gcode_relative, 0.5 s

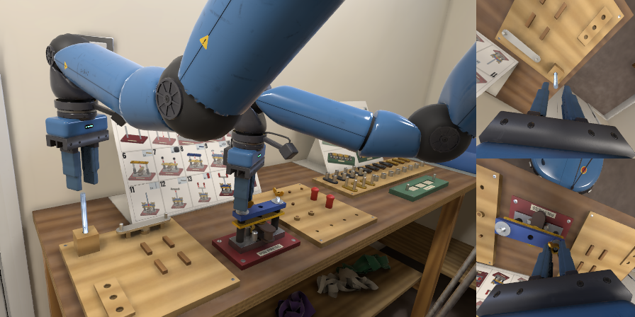R 463 53 921, 0 0 -100, -51 86 0, 17. L 616 327 966, 0 0 -100, -50 87 0, 28. Base. Camera 2 450 1204, 74 -60 -30, -61 -79 7

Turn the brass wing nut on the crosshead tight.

T1 G91 G1 X0.0 Y0.0 Z0.0 A0.0 B0.0 C0.0 S45.6
